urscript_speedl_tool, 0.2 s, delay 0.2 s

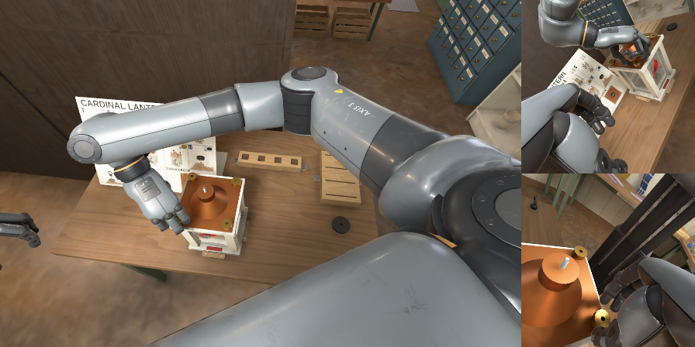R -193 518 219, 0 100 1, 61 0 -79, 30, tips 17 23 124, 26 70 125, 6 70 125, -13 40 66. L -434 427 110, 0 100 -1, -60 -1 -80, 45, tips 17 -16 123, 26 -77 125, 6 -77 125, -13 -40 66. Base. Head -23 57. Camera 1595, 0 84 54, 100 0 0

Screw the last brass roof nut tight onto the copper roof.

speedl(in_tool([-0.001, 0.000, 0.016, -0.01, -0.01, 0.02]), a=5) # right
rq_move(209) # right
set_thumb([0.000, 0.007, 0.000]) # right
set_index([-0.001, -0.015, 0.001]) # right
set_middle([0.000, -0.015, 0.000]) # right
set_ring([0.000, 0.000, 0.000]) # right
speedl(in_tool([0.000, 0.000, 0.000, 0.00, 0.00, 0.00]), a=5) # left
rq_move(137) # left
set_thumb([0.000, 0.000, 0.000]) # left
set_index([0.000, 0.000, 0.000]) # left
set_middle([0.000, 0.000, 0.000]) # left
set_ring([0.000, 0.000, 0.000]) # left
set_base([0.000, 0.000, 0.00])
set_head([0.00, 0.00])
